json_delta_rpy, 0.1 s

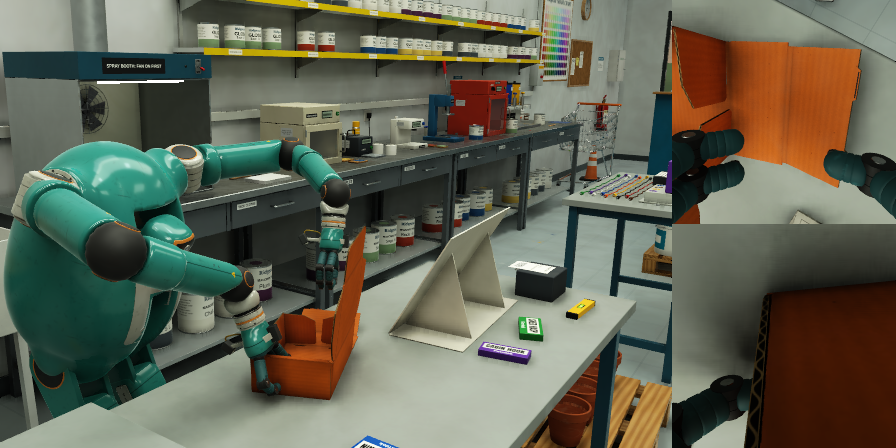R 476 -124 808, 39 5 -92, -10 99 1, 5, tips 0 -11 126, 12 10 129, -12 12 126. L 446 229 908, 3 -28 -96, -14 95 -28, 50, tips 0 34 131, 12 -33 132, -12 -33 132. Base. Camera 990 -1254 1438, -33 92 -23, 94 34 1

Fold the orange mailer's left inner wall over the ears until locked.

{"right": {"grip": 0.00}, "left": {"position": {"x": -2.3, "y": 9.7, "z": -16.1}, "rotation": {"roll": -0.7, "pitch": -0.1, "yaw": 0.0}, "grip": 0.39}}
